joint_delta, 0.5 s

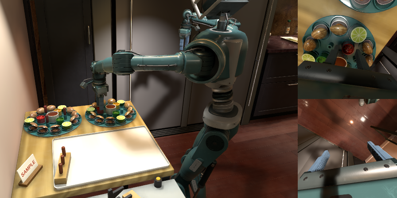R joints 41 98 -27 114 -79 101 -159, 324 -451 258, 0 0 -100, 0 100 0, 110. L joints 91 36 -111 76 -84 70 89, 544 232 56, 0 0 -100, 77 -64 0, 47. Torso joints 454. Base. Camera -164 1240 671, 36 -83 -42, -91 -41 4

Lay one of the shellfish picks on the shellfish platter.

R501498503498500505500500 L587642490572521558428478 T498 B500500500
